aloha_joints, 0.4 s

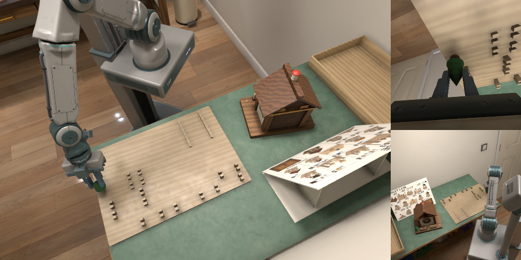R joints 84 36 -2 108 34 19 -58, 147 -560 85, 20 -32 -93, 85 53 0, 24. Torso joints 556. Base. Camera 583 -628 841, -24 43 -87, 92 39 -6
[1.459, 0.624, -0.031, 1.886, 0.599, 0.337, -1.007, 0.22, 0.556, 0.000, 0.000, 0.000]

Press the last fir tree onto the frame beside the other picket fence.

[1.301, 0.476, -0.074, 2.051, 0.584, 0.295, -0.881, 0.00, 0.555, 0.000, 0.000, 0.000]
